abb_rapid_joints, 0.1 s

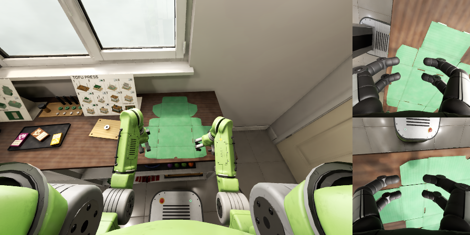R joints 3 -29 53 85 136 140 36, 397 -170 40, -1 17 -99, -2 99 17, 43, tips 18 -29 131, 18 30 130, -18 30 130, -18 -29 130. L joints -2 -38 74 75 122 147 -41, 398 179 93, -2 -3 -100, 96 28 -3, 44, tips 18 30 131, 18 -30 130, -18 -30 130, -18 30 130. Torso joints 728. Base. Head 0 54. Camera 105 -1 765, 59 0 -81, 0 -100 0
T_ROB_R: MoveAbsJ [2.5,-29.3,52.7,84.8,136.2,139.9,35.8], vmax, fine, tool0;
T_ROB_R: g_MoveTo 43.1;
T_ROB_R: Set_thumb [18.4,-29.4,130.7];
T_ROB_R: Set_index [18.4,29.7,130.2];
T_ROB_R: Set_middle [-18.4,29.7,130.2];
T_ROB_R: Set_ring [-18.4,-29.1,130.1];
T_ROB_L: MoveAbsJ [-1.9,-37.8,74.2,74.8,122.2,147.4,-40.8], vmax, fine, tool0;
T_ROB_L: g_MoveTo 43.9;
T_ROB_L: Set_thumb [18.4,30.0,130.7];
T_ROB_L: Set_index [18.4,-29.9,130.4];
T_ROB_L: Set_middle [-18.4,-29.8,130.4];
T_ROB_L: Set_ring [-18.4,29.9,130.4];
Set_torso [728.3];
Set_base [0.0,0.0,0.0];
Set_head [-0.1,54.0];

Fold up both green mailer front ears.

T_ROB_R: MoveAbsJ [2.8,-27.5,46.5,85.8,141.5,132.8,40.0], vmax, fine, tool0;
T_ROB_R: g_MoveTo 43.6;
T_ROB_R: Set_thumb [18.4,-30.0,130.1];
T_ROB_R: Set_index [18.4,30.0,130.2];
T_ROB_R: Set_middle [-18.4,30.0,130.2];
T_ROB_R: Set_ring [-18.4,-29.1,130.5];
T_ROB_L: MoveAbsJ [-0.9,-36.5,71.1,77.0,122.6,148.5,-32.6], vmax, fine, tool0;
T_ROB_L: g_MoveTo 43.7;
T_ROB_L: Set_thumb [18.4,29.3,130.4];
T_ROB_L: Set_index [18.4,-29.2,131.0];
T_ROB_L: Set_middle [-18.4,-29.2,131.0];
T_ROB_L: Set_ring [-18.4,29.2,130.9];
Set_base [0.0,-0.1,0.0];
